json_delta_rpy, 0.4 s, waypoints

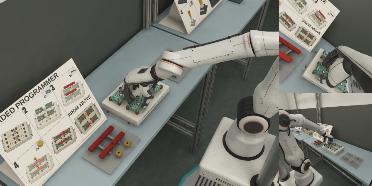R 507 103 67, 1 1 -100, 100 -9 1, 41, tips 21 35 176, 34 97 178, 9 97 178, -14 57 93, -30 55 84. Base. Camera 20 961 1121, 34 -61 -71, -88 -48 0

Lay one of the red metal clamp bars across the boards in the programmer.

{"arm": {"position": {"x": 5.2, "y": 18.7, "z": 41.8}, "grip": 0.25, "thumb": {"thumb_x": 0.0, "thumb_y": 2.7, "thumb_z": 0.0}, "index": {"index_x": 0.0, "index_y": -5.3, "index_z": 0.0}, "middle": {"middle_x": 0.0, "middle_y": -3.8, "middle_z": -1.0}, "ring": {"ring_x": -0.1, "ring_y": 0.3, "ring_z": -0.2}, "little": {"little_x": 0.2, "little_y": 0.5, "little_z": -0.9}}, "base": {"forward": 0.2, "left": 0.2, "turn_left": 0.0}}
